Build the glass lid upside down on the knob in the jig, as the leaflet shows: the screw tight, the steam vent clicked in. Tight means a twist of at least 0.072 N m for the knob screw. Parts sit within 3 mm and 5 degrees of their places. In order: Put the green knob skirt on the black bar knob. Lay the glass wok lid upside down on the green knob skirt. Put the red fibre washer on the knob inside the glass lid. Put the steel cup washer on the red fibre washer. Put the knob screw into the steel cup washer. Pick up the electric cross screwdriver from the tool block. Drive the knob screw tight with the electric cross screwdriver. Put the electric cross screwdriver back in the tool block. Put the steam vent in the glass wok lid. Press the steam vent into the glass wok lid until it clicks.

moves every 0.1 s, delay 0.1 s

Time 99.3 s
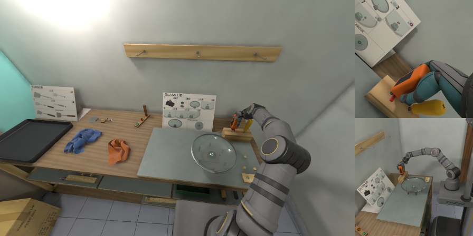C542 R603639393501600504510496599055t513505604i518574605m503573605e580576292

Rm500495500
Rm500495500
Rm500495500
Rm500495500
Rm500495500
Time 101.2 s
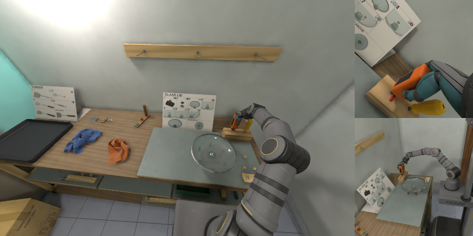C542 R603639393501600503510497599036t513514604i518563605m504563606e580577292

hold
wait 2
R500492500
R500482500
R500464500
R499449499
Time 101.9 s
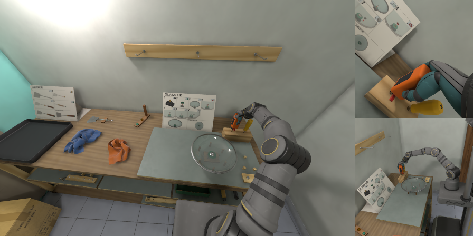C542 R603635393501600503510497599036t513514604i518563605m504563606e579575292

R497439497
R493437493
R482448482500497501500e492476479
R469464470500493501500e490467465
R459481459500490501500
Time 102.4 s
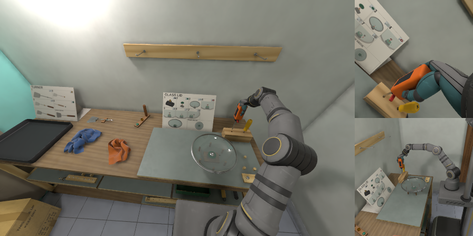C542 R599613388500600503507497600036t513514605i518563605m504562606e575567285

R453491454500489501500
R451497453500489501500
R451500453500489501500
R452501453500489501500
R452504453500489501500
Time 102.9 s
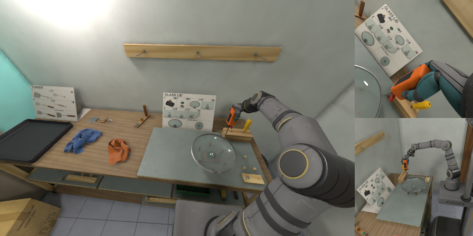C542 R579611369499600505491495600036t513514605i518563605m504562606e564553266

R454513454500488501500
R458523458500489501500i499489498m500484494
R467529466500491501500
R476528475500494501500
R485523483
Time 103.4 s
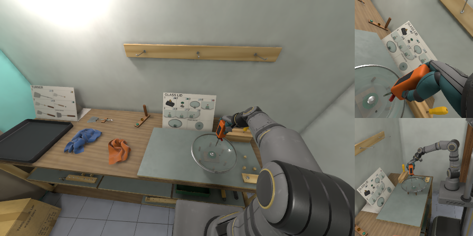C542 R562619353497600505477494597036t513514605i518563605m504562606e545549257

R490517488499498500500
hold
R498504497
hold
hold
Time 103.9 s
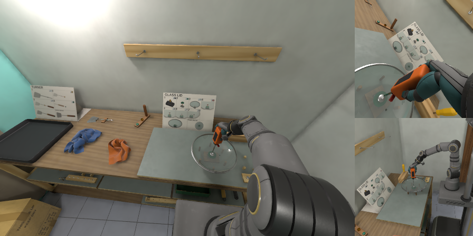C542 R560624350497600504476495597036t513514605i518563605m504562606e542549256

R500499500
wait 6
R501498501
hold
hold
hold
R500501500500500499500
R500503501500500498500
R500506501
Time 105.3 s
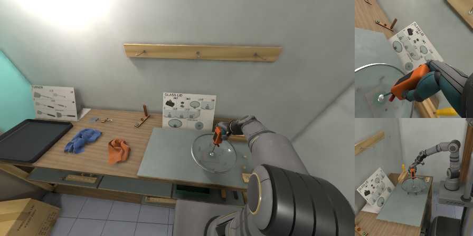C542 R560624350498600504476495597036t513514605i518563605m504562606e542549256

R500507501500500498500
R501506500
R501505500
R501503500
R501502501
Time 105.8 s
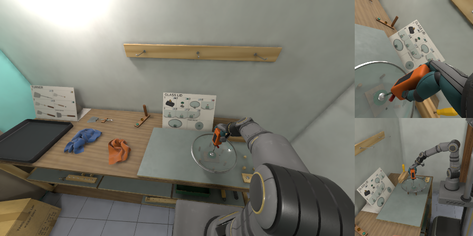C542 R560627350500600504475496597036t513513605i518563605m504562606e544549257

R500501501t499525493
R500501501
hold
hold
hold
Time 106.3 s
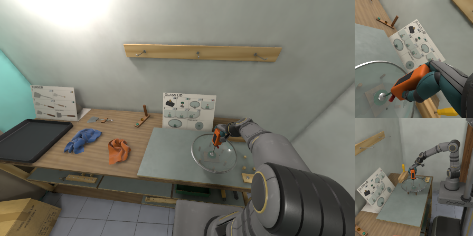C542 R560628350500600504476496597036t513513604i518562605m504562606e544549257

hold
hold
R501501501
R501502501
R501503501
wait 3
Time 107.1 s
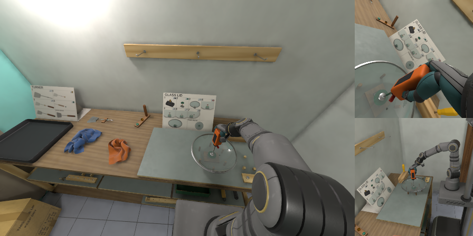C542 R560628350500600504476496597036t513513604i518562605m504562606e545549257

hold
R501503500
hold
hold
R500504501
